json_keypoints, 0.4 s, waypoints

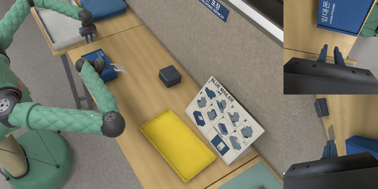R 696 -100 190, 86 3 -51, -51 -2 -86, 0. L 681 248 144, -1 0 -100, -100 -3 1, 22. Base. Camera 286 -1200 1421, 30 53 -79, 87 -49 1
{"right": {"points": [592.8, -103.4, 251.2, 701.3, -100.1, 199.0, 691.1, -100.5, 181.7]}, "left": {"points": [682.3, 248.2, 263.5, 659.6, 247.7, 143.8, 701.4, 248.8, 143.2]}, "base": [0.0, 0.0, 0.000]}

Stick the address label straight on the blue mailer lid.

{"right": {"points": [545.8, -10.1, 250.7, 654.3, -6.5, 198.5, 643.9, -6.9, 181.0]}, "left": {"points": [682.1, 248.6, 263.3, 659.5, 248.1, 143.6, 701.3, 249.2, 143.0]}, "base": [-0.1, 0.0, 0.000]}
